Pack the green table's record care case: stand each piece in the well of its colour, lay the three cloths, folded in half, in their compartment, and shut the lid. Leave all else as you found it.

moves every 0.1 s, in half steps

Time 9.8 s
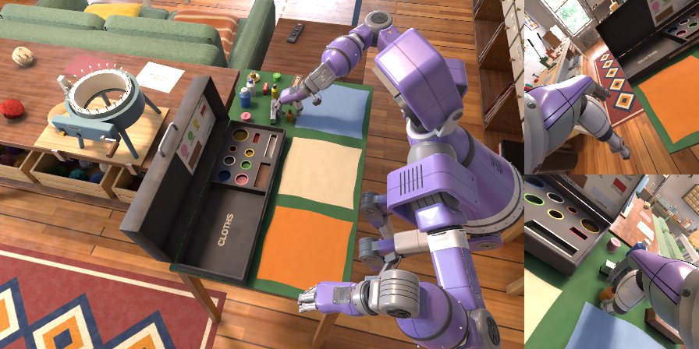C557 R515766487500600500403500523033t515523625i524571625m506571625r490540566e592712535 L530723305500600500598500482096t515512623i521394624m504394625r487393622e606725289

Rt500506500i500496500
Rt500505500i500496500m500495500
Rt500505500i500496500m500495500
Rt500505500i500496500m500495500
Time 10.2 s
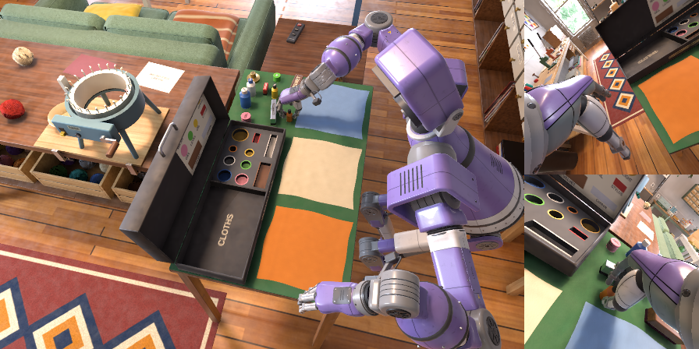C557 R515766487500600500403500523021t515529625i524566625m506564625r490540566e592712535 L530723305500600500598500482096t515512623i521394624m504394625r487393622e606725289

Rt500504500i500495500m500495500
Rt499500500i500495500m499500500
Ri500495500m500501500
Rt500500499i500495500
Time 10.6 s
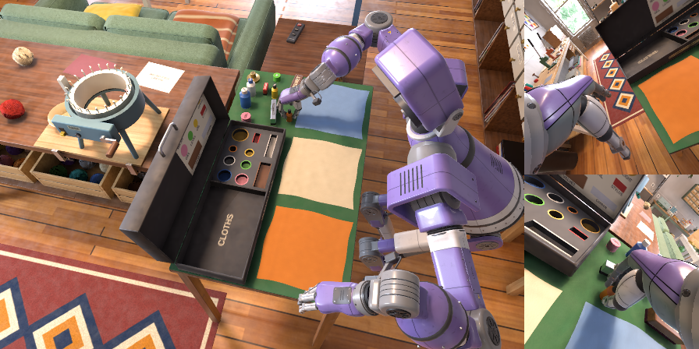C557 R515766487500600500403500523018t515529625i524561625m506564626r490540566e592712535 L530723305500600500598500482096t515512623i521394624m504394625r487393622e606725289

Ri500495500
Rt501504499i500499499m500498499
Rt501509498i499499499m500496499r500500498
Rt501508499m500497499r500500497
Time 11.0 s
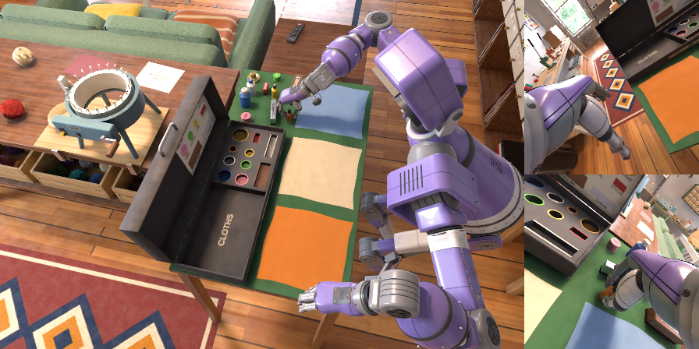C557 R515766487500600500403500523016t515531624i524560625m506563625r490540565e592712535 L530723305500600500598500482096t515512623i521394624m504394625r487393622e606725289

Ri499498499
Rt500507499i500496499m500497499r500500497
Rt500508498m500496499r500500497
hold
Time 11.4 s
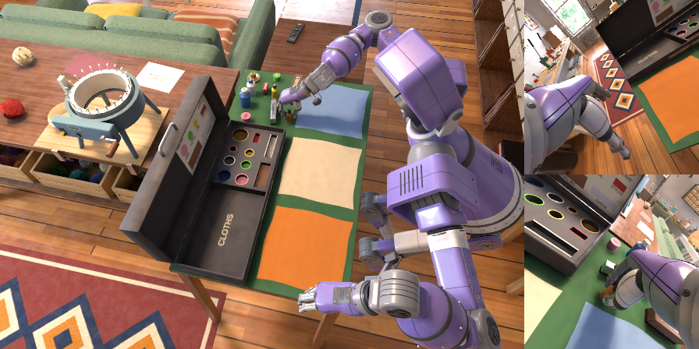C557 R515766487500600500403500523015t515532625i524560625m507563625r490540561e592712535 L530723305500600500598500482096t515512623i521394624m504394625r487393622e606725289

Ri499496499m500496498r500500497
R500498500
R500490500r500501497
R500476500
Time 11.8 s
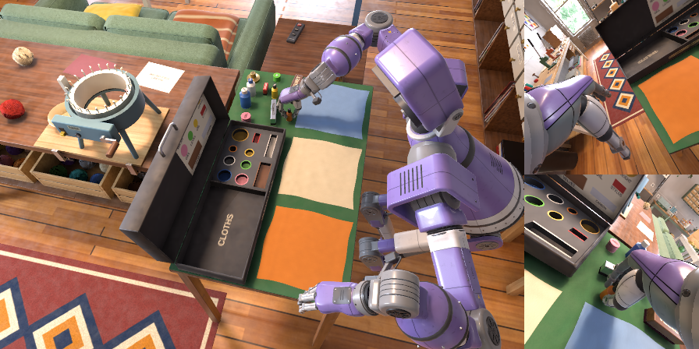C557 R515765487500600500403500523015t515532624i524560625m507563625r490541558e592712535 L530723305500600500598500482096t515512623i521394624m504394625r487393622e606725289

R500462500
R500448500r500501499
R495436496
R485430489e480468491
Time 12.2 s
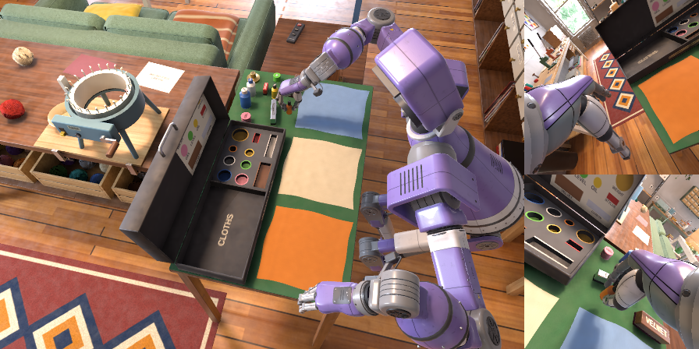C557 R514754487500600500403500523015t515532624i524560625m507563625r490542557e592708535 L530723305500600500598500482096t515512623i521394624m504394625r487393622e606725289

R460446472
R437472455
R424492445
R424498445
